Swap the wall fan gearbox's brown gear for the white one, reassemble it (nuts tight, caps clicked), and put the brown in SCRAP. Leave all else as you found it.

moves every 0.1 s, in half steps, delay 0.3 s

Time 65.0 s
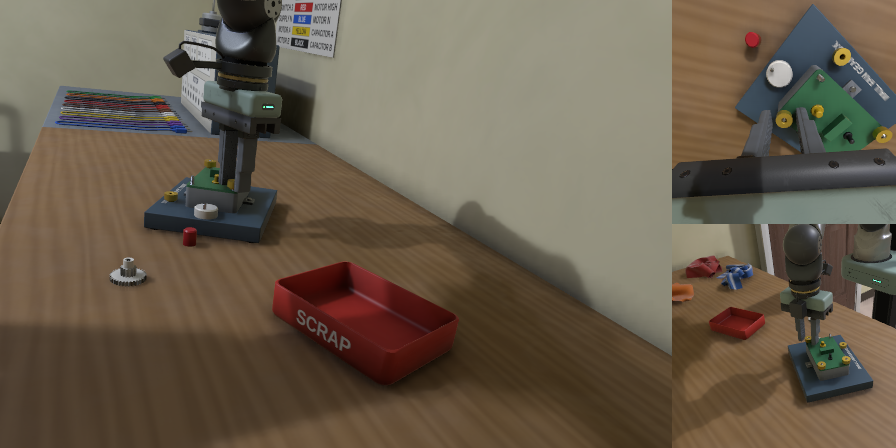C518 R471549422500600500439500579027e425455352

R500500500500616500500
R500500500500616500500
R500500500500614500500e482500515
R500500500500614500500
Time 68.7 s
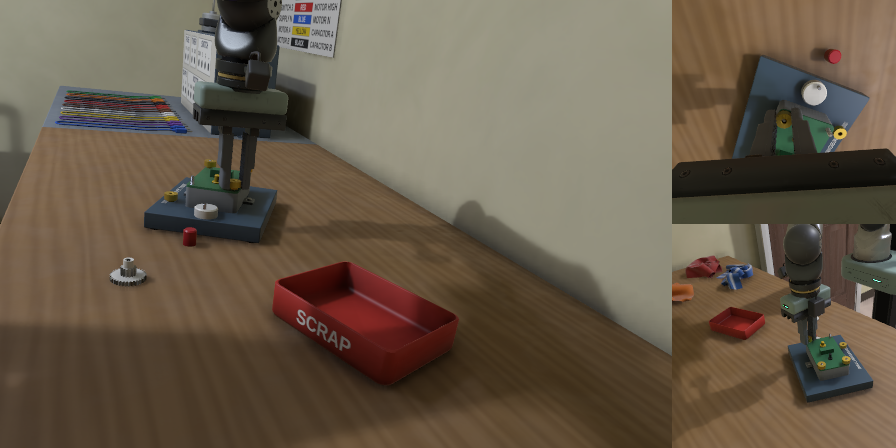C518 R471549422500600500414500449016e432459346

R500500500500404500500
R500494500500450500500
R500492500
hold
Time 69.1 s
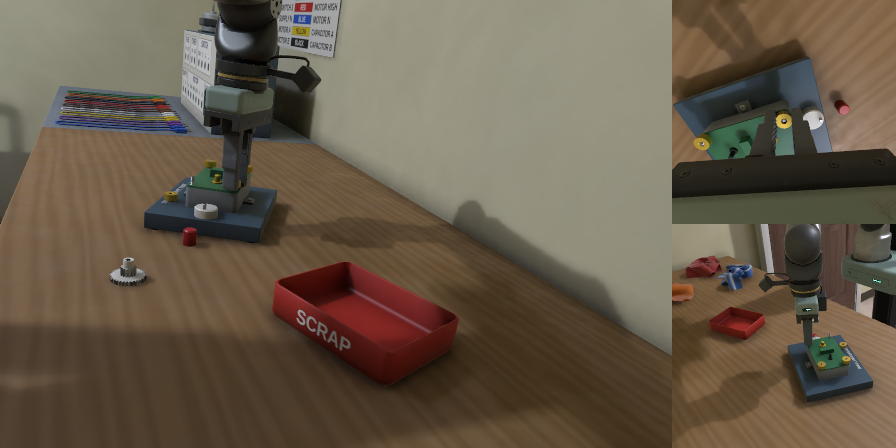C518 R471549422500600500476500403016e438463343

hold
R500488500500532500500
R498478499500566500500
R494480498500590500500
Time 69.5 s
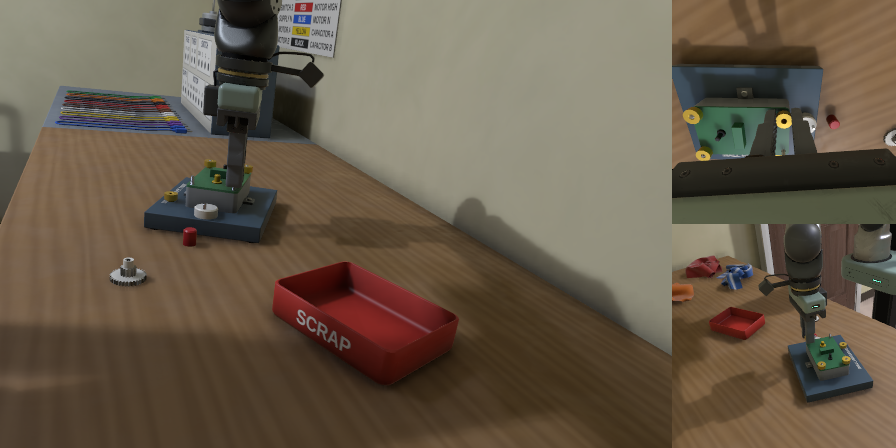C518 R471548422500600500509500400016e438463342

R489488496499606502500
R479490495500612500500
R469492491500614500500
R465494490500614500500
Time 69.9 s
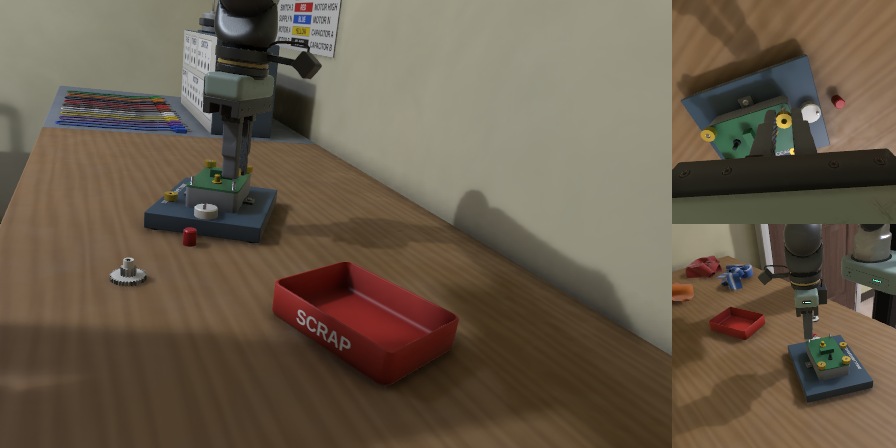C518 R470545422500600500465500406016e435459343

R465496490500614500500
R465498490499614502500
R468500489499616502500e465472505
R468502489500616500500e464474507
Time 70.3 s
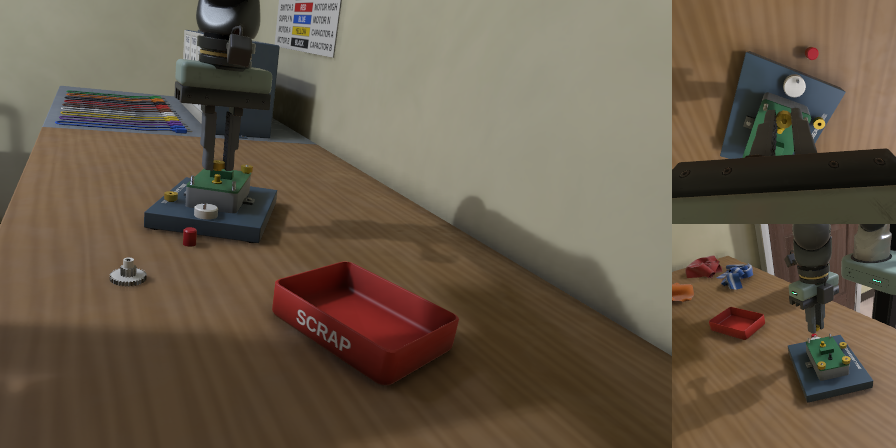C518 R464543420500600500406500467016e428451344

R465502490498614499500
R465504490500614500500
R468508489500612500500
R475510492500596500500
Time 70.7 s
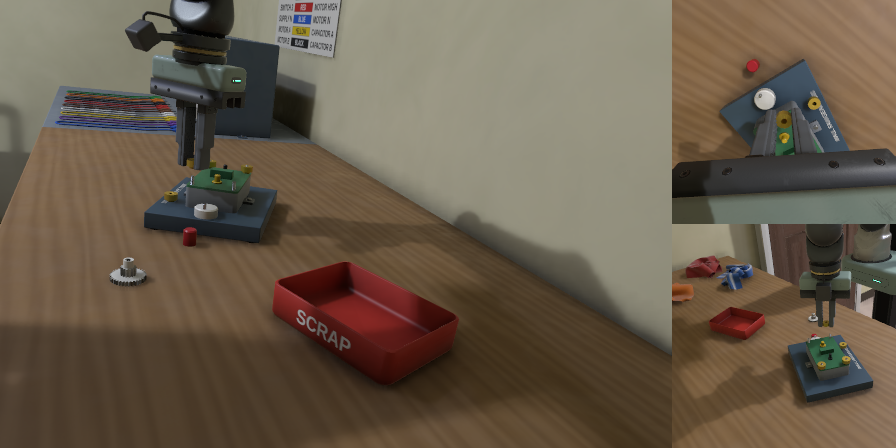C518 R458543418500600500410500544016e419444346

R484516497500574500500
R492530497500542500500
R498542499500514500500
R500548500
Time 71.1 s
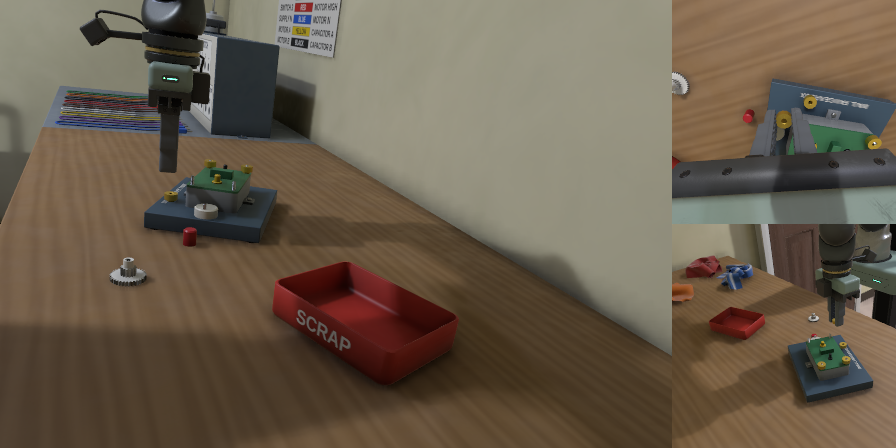C518 R450544416500600500482500598016e410440349

R500544500
R500530500
R500516500
hold
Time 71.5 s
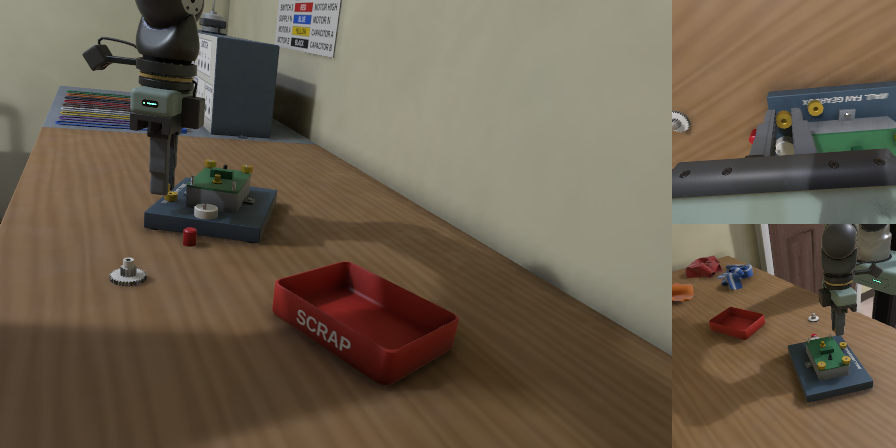C518 R449553415500600500501500600016e410442352

hold
R500502500500500500511
hold
hold
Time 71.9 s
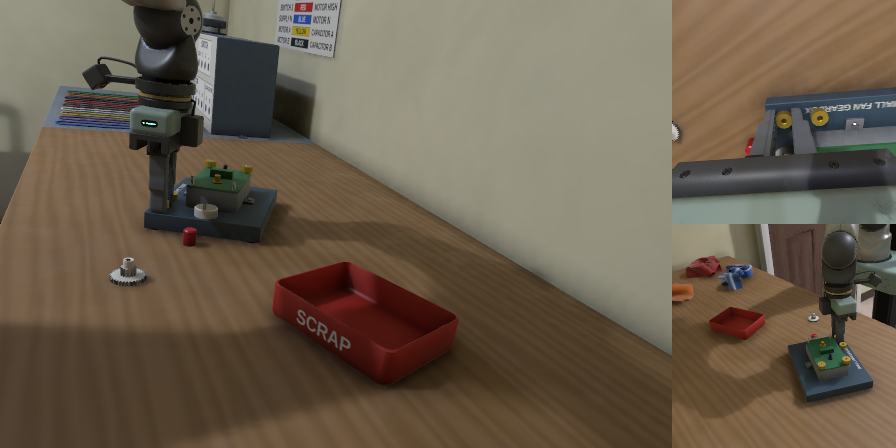C518 R449557415500600500501500600016e411444354

hold
R500498500
R500488500
R500472500
R502446501
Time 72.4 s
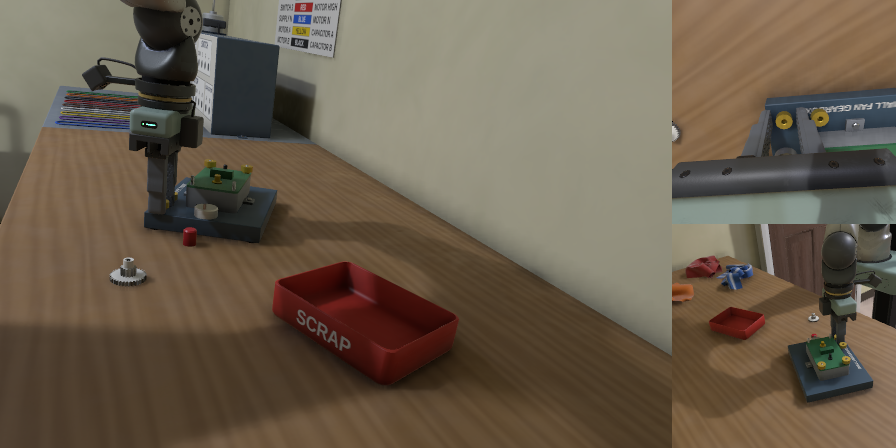C518 R449558415500600500501500600027e411444354

R501430503500504500500
R508446513500524500500
R520470528500550500500
R534484550499578502500
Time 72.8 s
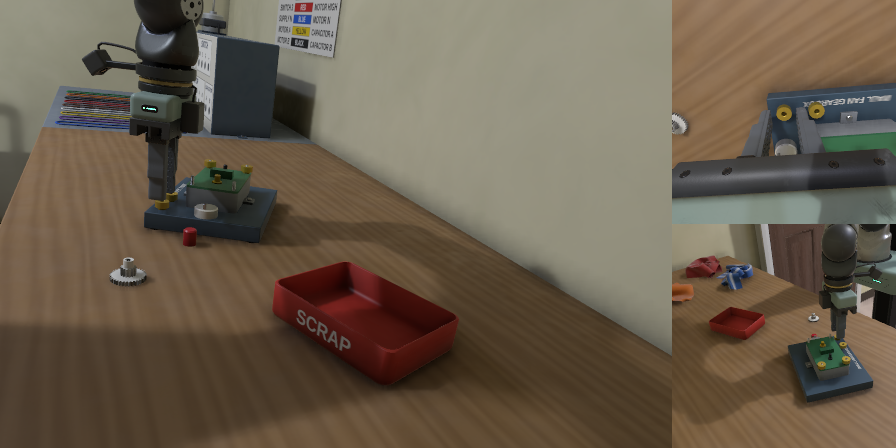C518 R449551415500600500501500600027e409441352

R547486567500600500500
R552494575500610500500
R552498575500612500500
R551504573501606498500
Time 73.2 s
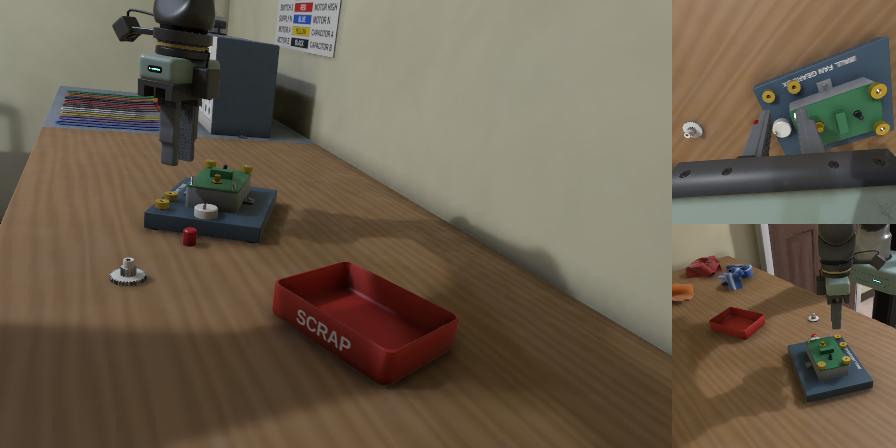C518 R453542422500600500538500593027e408443355

R548510569501598498500
R538514555501584498500
R527520539501568498500
R516514522503542499500
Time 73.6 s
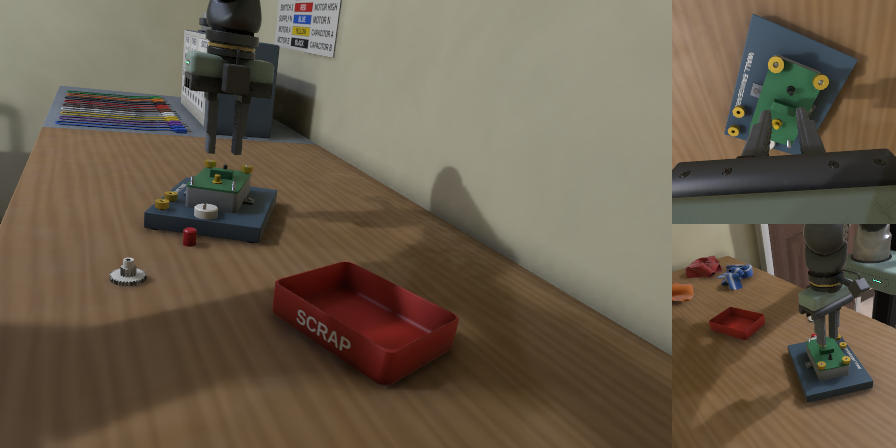C518 R465541438500600499594500534027e411462369

hold
R502500501500502500500
R500500500500500500500
hold
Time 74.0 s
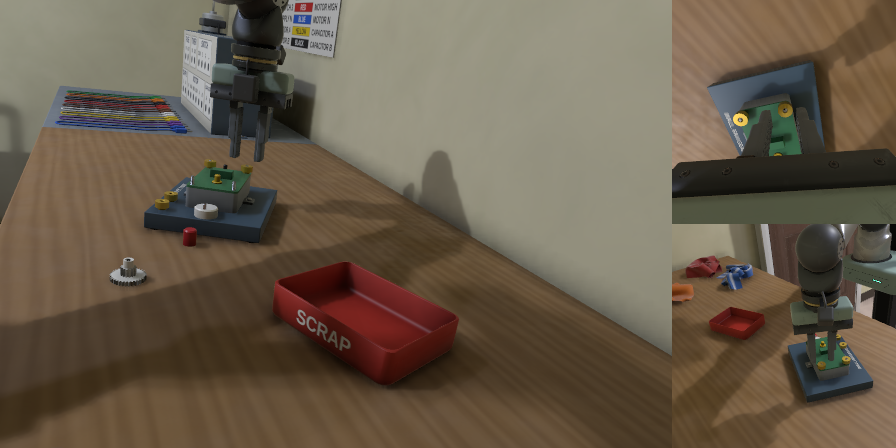C518 R471545448500600500599500483027e416481376

hold
R500512500
R500522500
R500520500
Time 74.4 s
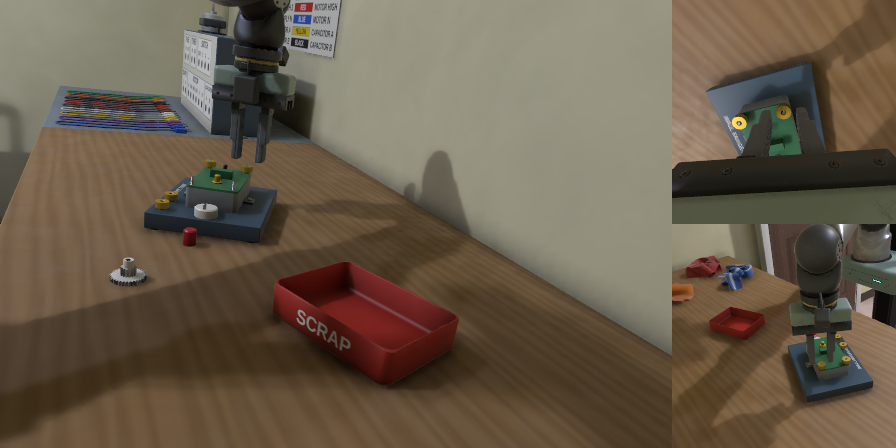C518 R471545448500600500598500482027e416482376

R500514500500500500473
hold
hold
hold
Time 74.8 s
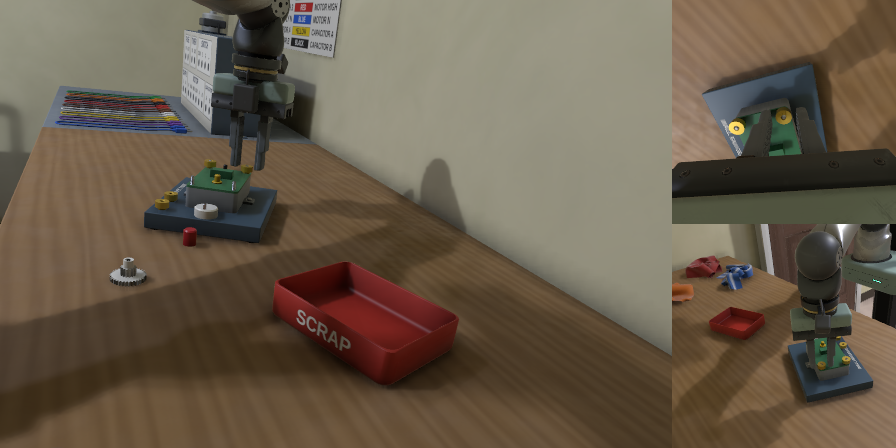C518 R471548448500600500598500482027e416482376

R500504500500492500500
R500504500500450500500
R500504500500406500500
R500504500500388500500
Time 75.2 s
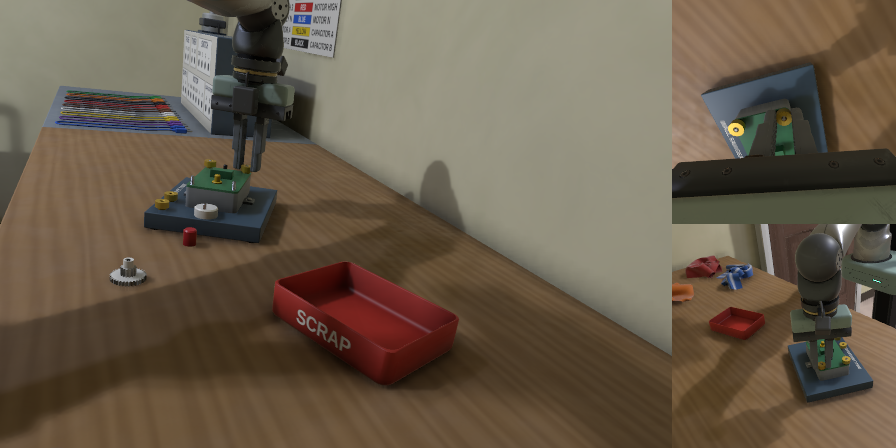C518 R471548448500600500599500483016e416482376

R500504500500384500500
R500504500500382500500
R500504500500382500500
R500504500498384499500
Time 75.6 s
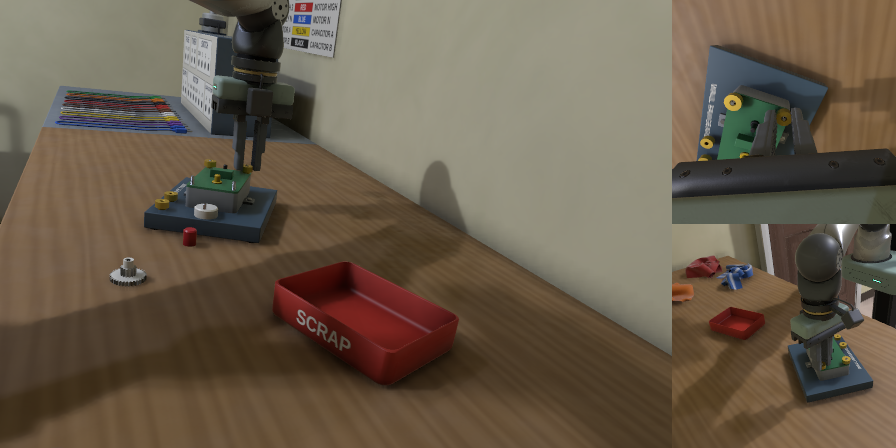C518 R471548448500600500587500550016e417482375

R500504500498384499500
R500504500500382500500
R500504500499382502500
R500504500499382502500
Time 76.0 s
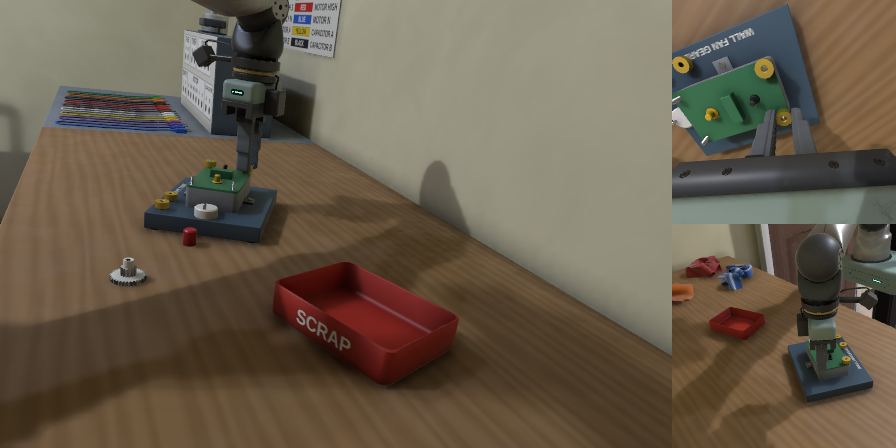C518 R471548448501600500515500599016e418482374

R500504500500384500500
R500504500500384500500
R500504500500382500500
R500504500500382500500
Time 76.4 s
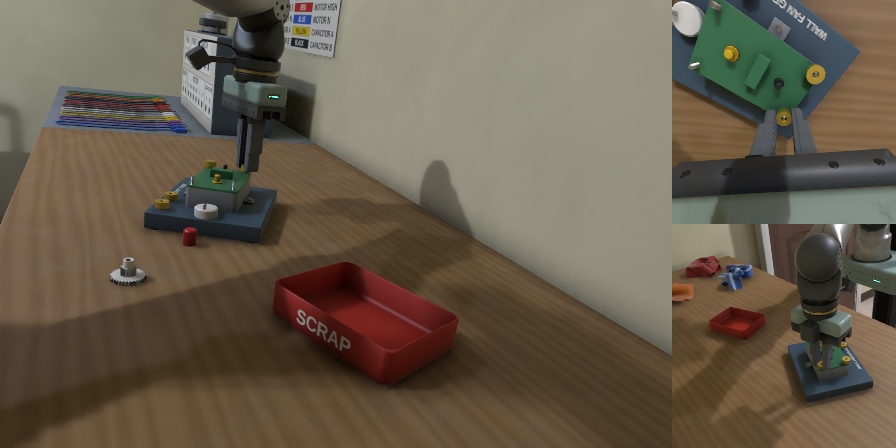C518 R471548448500600500431500573016e420482373

R500504500500384500500
R500504500500384500500
R500504500500384500500
R500504500500382500500
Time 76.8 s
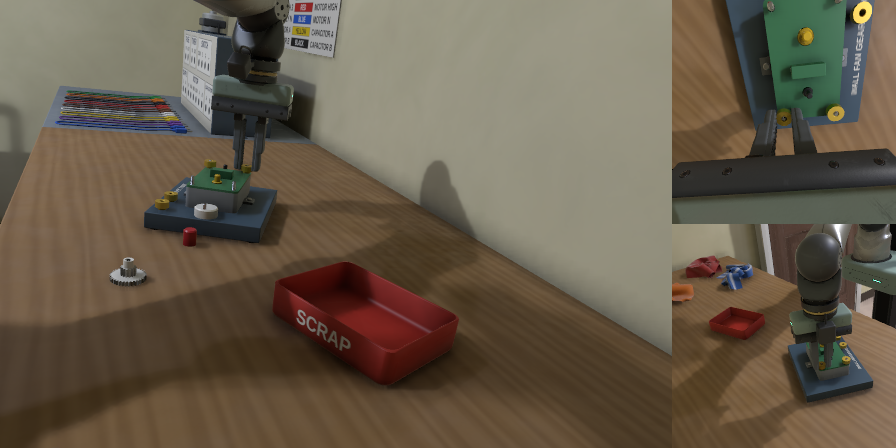C518 R471548448500600500400500492016e421482372

R500506500500382500500
R500506500500384500500
R500506500500384500500
R500506500500384500500
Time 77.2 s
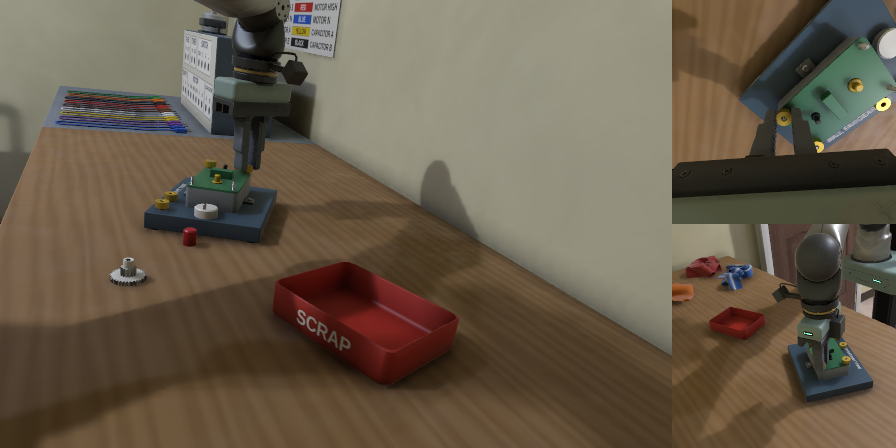C518 R471548448500600500444500417016e423483371

R500506500500392500500
R500506500500432500500
R500506500500476500500
hold
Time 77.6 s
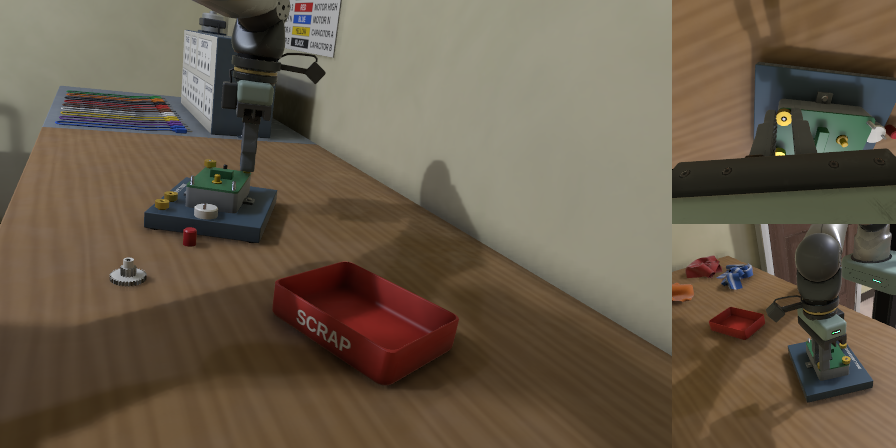C518 R471548448500600500528500404016e424483370

hold
R500500500
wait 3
R500500500500500500511
hold
hold
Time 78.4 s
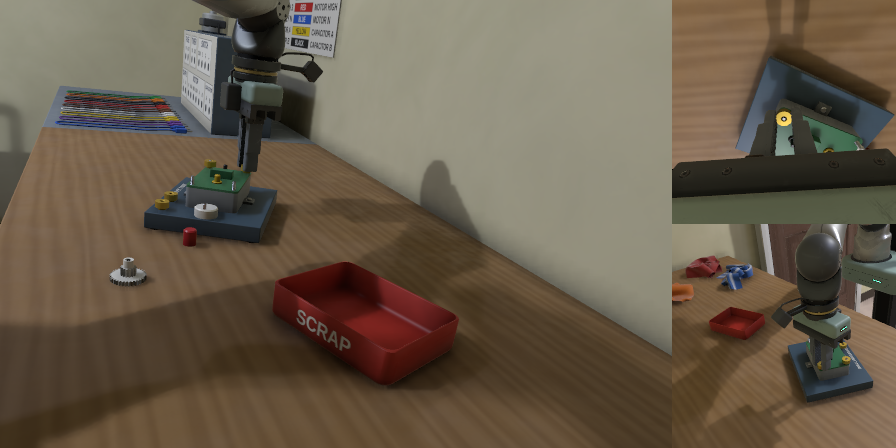C518 R471548448500600500547500412016e425484370

hold
R500502500500518500500
R500504500500562500500
R500504500500598500500
R500502500500610500500
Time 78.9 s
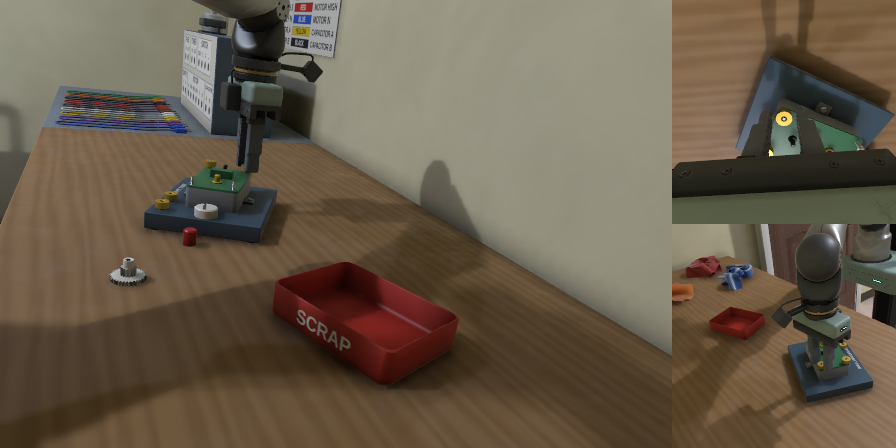C518 R471548448500600500547500412027e425483370

R500500500500612500500
R500500500500614500500
R500500500500614500500
R500500500500612500500
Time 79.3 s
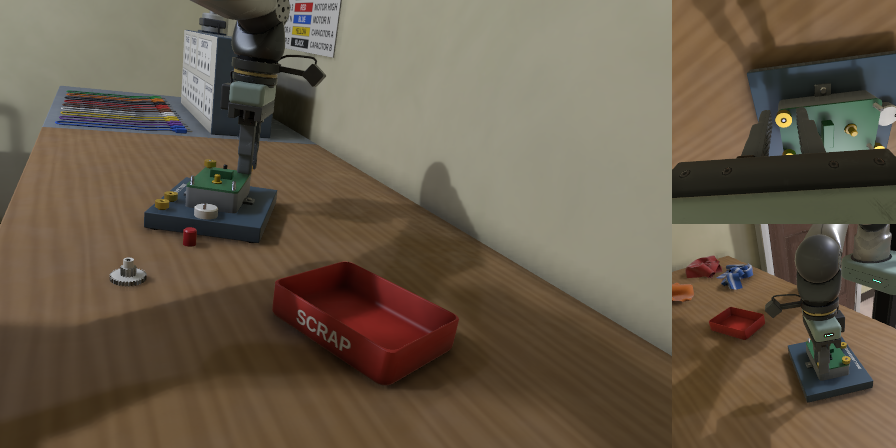C518 R471549448500600500484500401027e424483371

R500500500500612500500
R500500500500612500500
R500500500500612500500
R500500500500612500500
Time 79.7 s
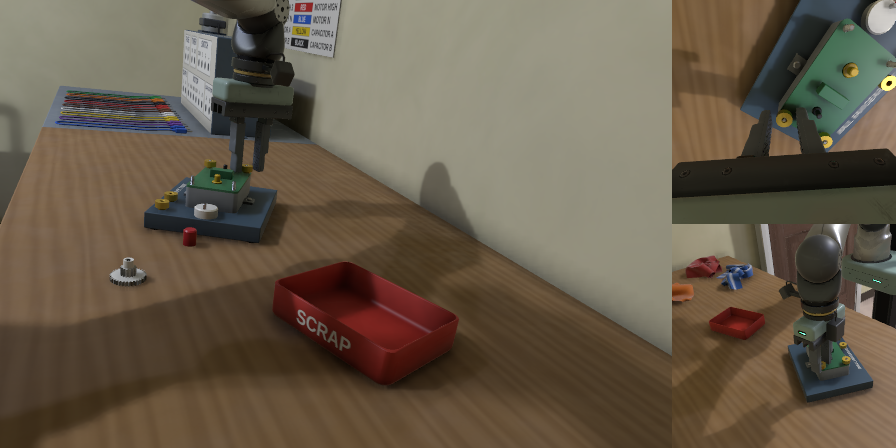C518 R471549448500600500414500449027e422482372

R500500500500612500500
R500500500500612500500
R500500500500612500500
R500500500500612500500
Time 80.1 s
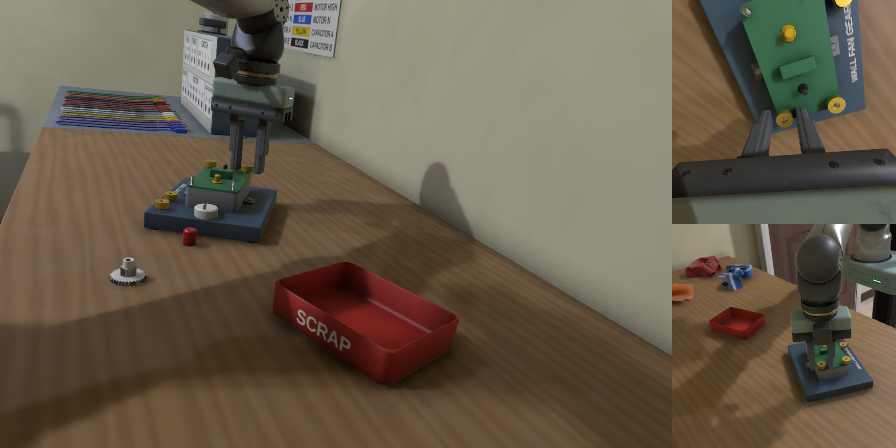C518 R471549448500600500403500523027e421482373

R500500500500612500500
R500500500500612500500
R500500500502612501500
R500500500502612501500
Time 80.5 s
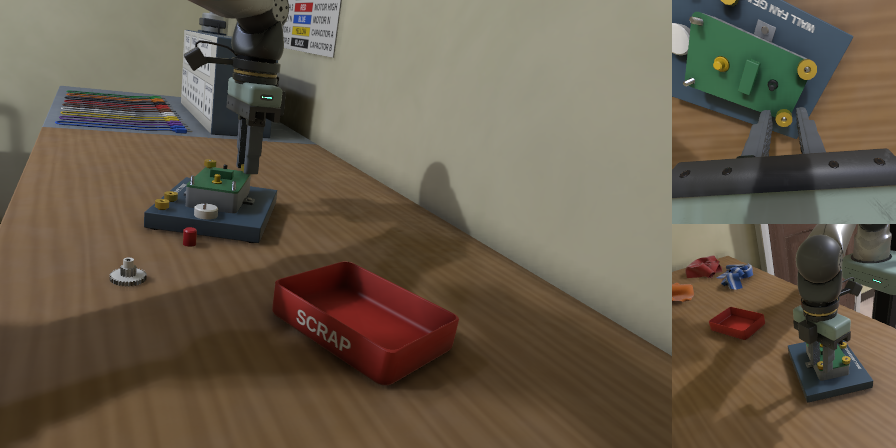C518 R471549448500600500465500594027e419482374

R500500500500614500500
R500502500500614500500
R500500500500612500500
R500498500500612500500
